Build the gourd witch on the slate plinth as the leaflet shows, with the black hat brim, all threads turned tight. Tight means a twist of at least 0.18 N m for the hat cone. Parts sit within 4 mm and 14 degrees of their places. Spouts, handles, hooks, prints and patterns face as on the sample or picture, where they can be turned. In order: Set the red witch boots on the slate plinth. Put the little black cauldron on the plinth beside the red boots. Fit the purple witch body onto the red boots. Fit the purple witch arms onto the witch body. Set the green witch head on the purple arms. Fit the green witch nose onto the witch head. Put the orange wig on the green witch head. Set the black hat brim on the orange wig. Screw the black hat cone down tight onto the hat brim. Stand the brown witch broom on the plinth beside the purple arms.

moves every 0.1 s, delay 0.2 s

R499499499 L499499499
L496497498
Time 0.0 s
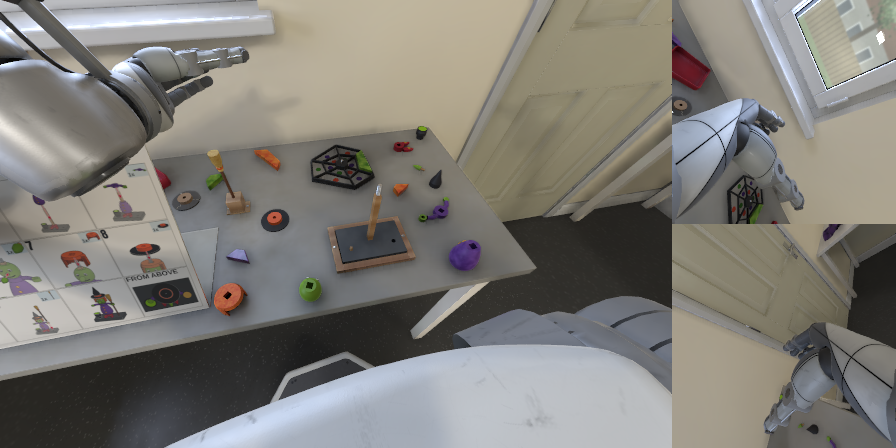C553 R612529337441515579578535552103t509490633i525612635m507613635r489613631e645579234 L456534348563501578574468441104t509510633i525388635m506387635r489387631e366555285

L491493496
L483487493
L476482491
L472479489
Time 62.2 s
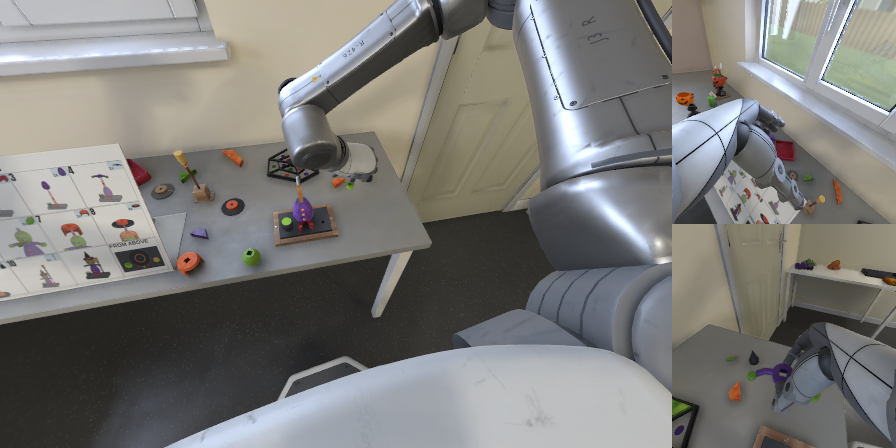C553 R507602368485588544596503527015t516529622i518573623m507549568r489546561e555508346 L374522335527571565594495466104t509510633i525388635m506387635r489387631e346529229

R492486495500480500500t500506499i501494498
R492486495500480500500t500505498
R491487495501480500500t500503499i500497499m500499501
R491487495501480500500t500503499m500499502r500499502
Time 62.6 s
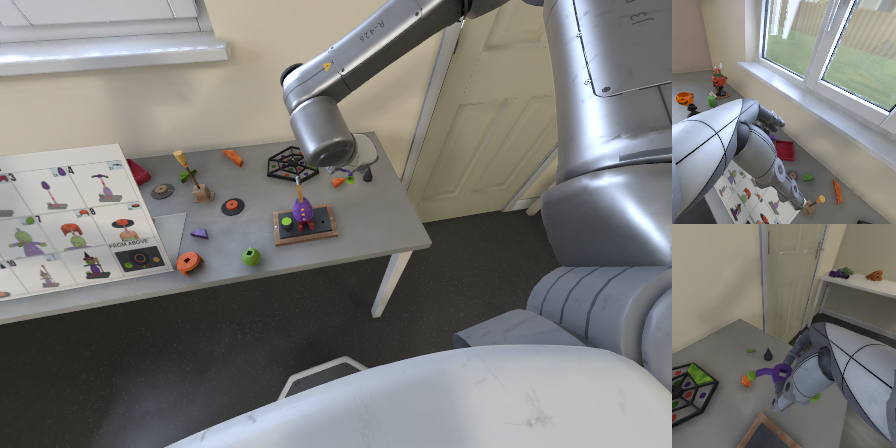C553 R503596366474588539585503553015t516529622i518573623m507549568r489546561e561502343 L374521336527571565594495466104t509510633i525388635m506387635r489387631e346529229

R491488495500480500500t500503499m500499503e515490492
R490489494500480500500t500503499r500499502e515490492
R489490494500480501500e515492492
R488492494500480501500
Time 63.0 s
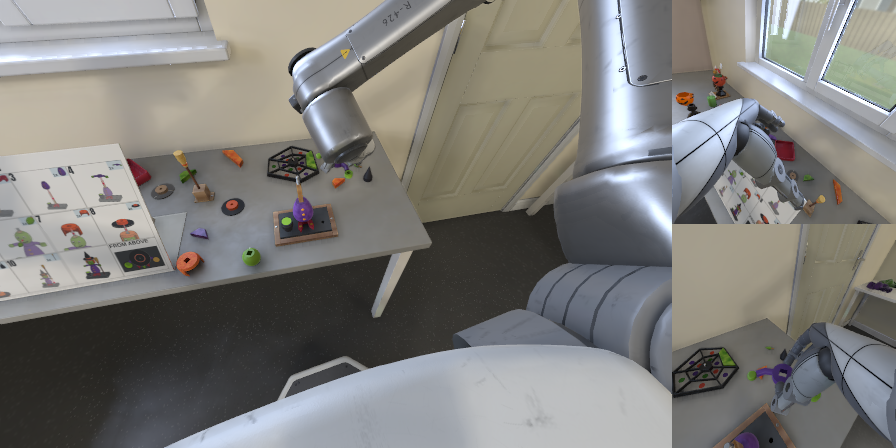C553 R498592364464588530567502574015t516529622i517574623m507548571r489545563e566497340 L374521336527571565594495466104t509510633i525388635m506387635r489387631e346529229

R488493494500480500500t500504500m500500501r500500501
R487495494500480500500t500503500
R486495493500480501500t500504500
R485497493500480501500t500505499i501495499m500500499
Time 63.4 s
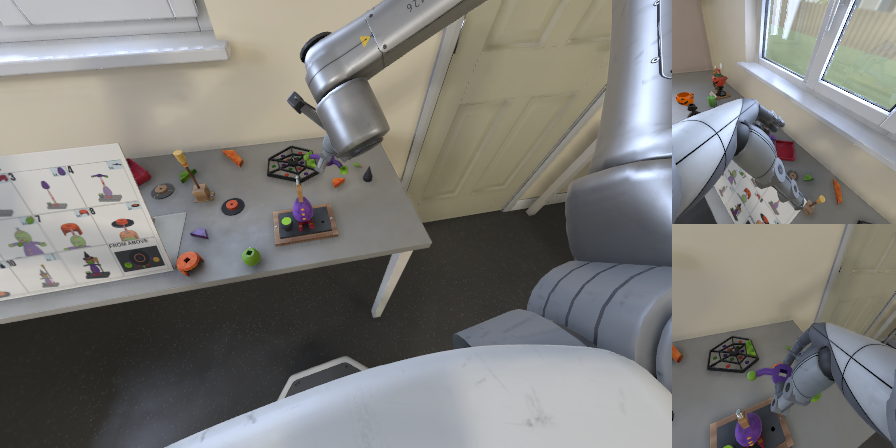C553 R492589361457588519543502590015t516529622i517574623m507548572r489545564e572496338 L373521336527571565594495466104t509510633i525388635m506387635r489387631e346529229

R485498493500480501500t500506498i501495498r500501499
R484500492500480500500t500506498i501494498m500501497r500501498
R484501492500480500500t500507498i501493497r500501497e504502500
R484502493500480501500t500507498e502502500
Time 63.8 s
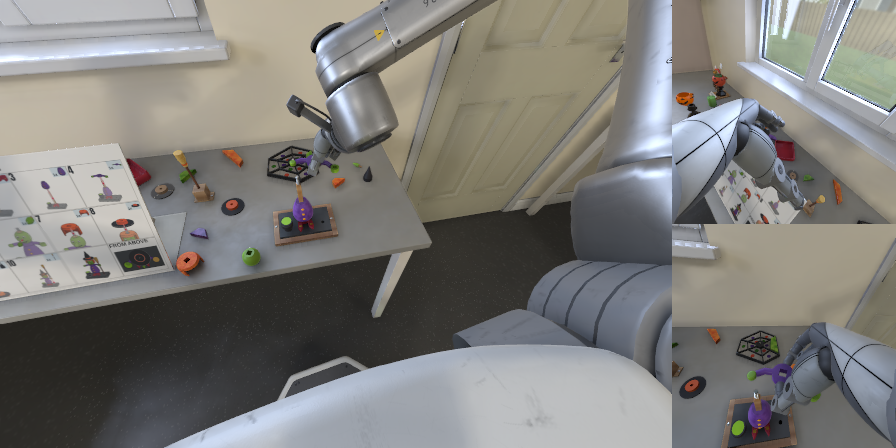C553 R486588358454588508519502598015t516529622i518574623m507548571r489546563e575496337 L373521336527571565594495466104t509510633i525388635m506387635r489387631e346529229

R485504493500481501500t500507499i501493498m500500499
R489507495500486501500t500507498
R494509496500491501500t500507498m500500499
R497507498500495501500t500506498i501494498
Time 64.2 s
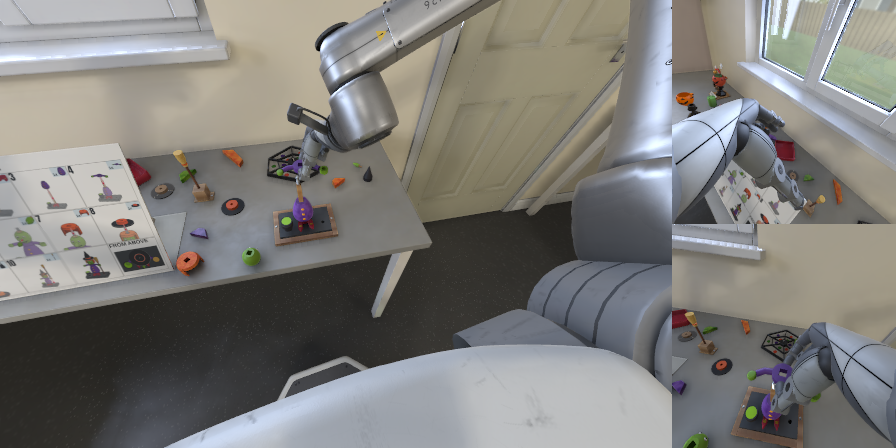C553 R479590355454588494491501600015t516529622i518573623m507549568r489546561e576497338 L373521336527571565594495466104t509510633i525388635m506387635r489387631e346529229

Rt500503499i501496499
Rt500503500i501497499m500499502r500499501
Rt500503500m500499503r500499502
Ri500497499r500499503
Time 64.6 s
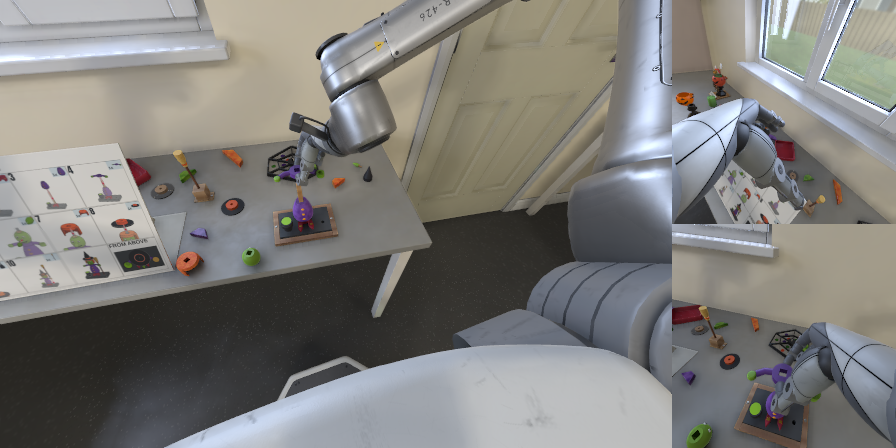C553 R477592354453588492486501599016t516529622i518573623m507548568r489546561e576499339 L373521336527571565594495466104t509510633i525388635m506387635r489387631e346529229

R501500499m500500502
hold
R500503499499501499500
R500506499498501499500
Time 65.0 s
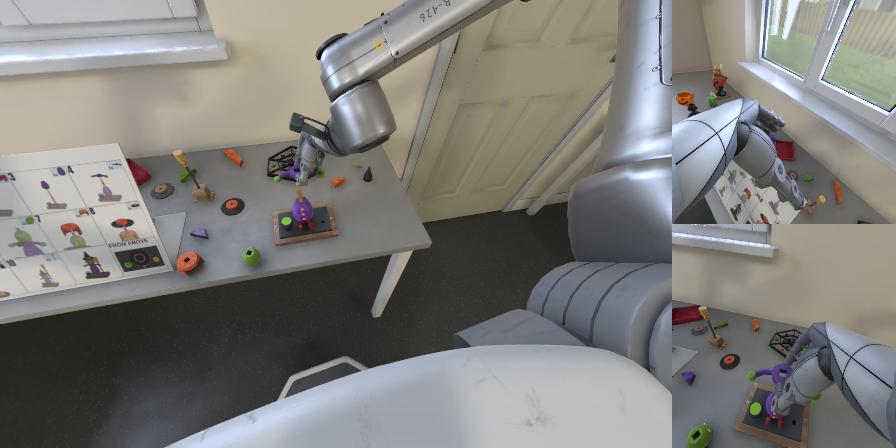C553 R477592354453588492486501599016t516529622i517574623m507548571r489545564e576499339 L373521336527571565594495466104t509510633i525388635m506387635r489387631e346529229

R500510499
R500511499
R501512499
R501512499
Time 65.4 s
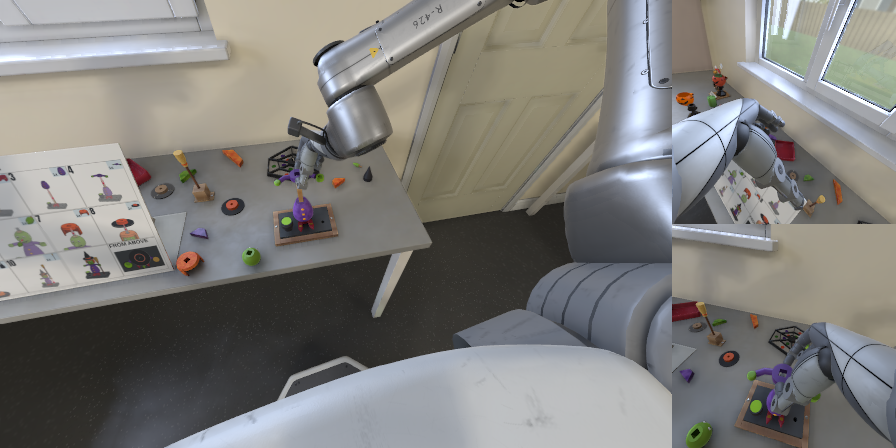C553 R477596354454588491487503599016t516529622i517574623m507548572r489545564e574501340 L373521336527571565594495466104t509510633i525388635m506387635r489387631e346529229

R501512499
R501513500
R501518500e492513508
R501524499
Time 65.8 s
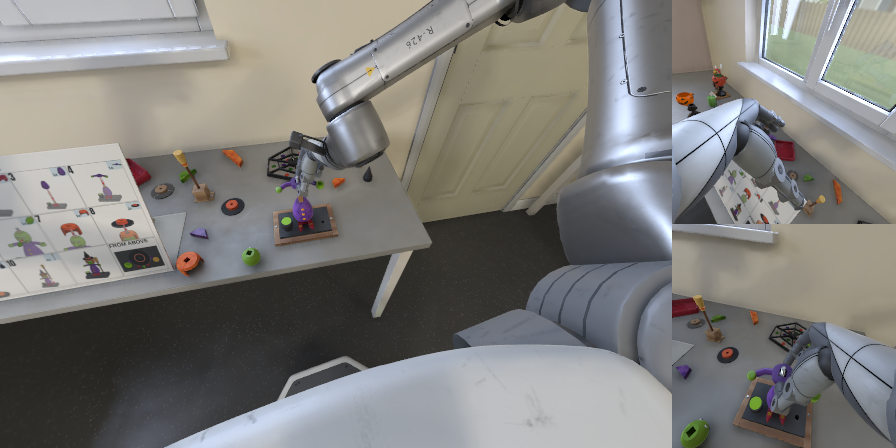C553 R477601354454588491487503599016t516529622i517574623m507548572r489545564e573505343 L373521336527571565594495466104t509510633i525388635m506387635r489387631e346529229

R501524499
R502522499
R502516499
R502511499
